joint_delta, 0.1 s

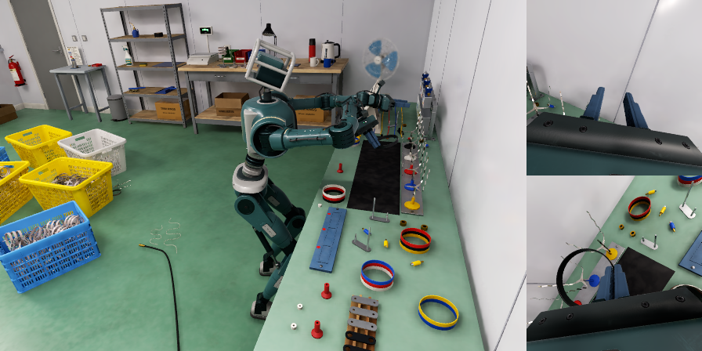R joints 102 29 -88 108 63 -116 133, 501 -171 269, 50 -48 -72, -83 -50 -24, 4. L joints 85 24 -72 91 11 -68 69, 687 86 365, 99 -1 -14, -1 -100 0, 35. Torso joints 361. Base. Camera 135 -1579 887, -8 88 -47, 100 6 -6

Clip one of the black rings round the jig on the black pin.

R500500500500500499501496 L500501500501500500500500 B509534500
